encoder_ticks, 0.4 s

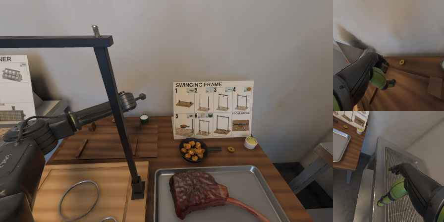R joints 72 140 -64 108 122 -64 -24, 178 -580 1030, 0 0 -100, 100 -9 0, 96, tips 15 -12 123, 21 106 124, 4 106 125, -13 107 122, -28 104 102. L joints 71 48 -77 83 27 -96 92, 581 434 848, 5 27 -96, -45 -85 -26, 30, tips 15 -16 124, 15 -78 125, 6 -43 74, -10 -41 66, -22 -39 60. Torso joints 337. Base. Head 16 37. Camera 104 23 1320, 77 21 -60, 27 -96 0
2862,3640,1320,3280,3441,1320,1774,96,15,-12,123,21,106,124,4,106,125,-13,107,122,-28,104,102,2861,2598,1172,2987,2350,952,3099,30,15,-16,124,15,-78,125,6,-43,74,-10,-41,66,-22,-39,60,337,0,0,2048,2225,2471

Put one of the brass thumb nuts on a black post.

2862,3640,1320,3280,3441,1320,1774,96,15,-12,123,21,106,124,4,106,125,-13,107,122,-28,104,102,2860,2621,1196,2936,2402,1051,3015,31,15,-15,124,15,-79,125,6,-43,74,-10,-41,66,-21,-39,60,337,0,0,2048,2224,2472
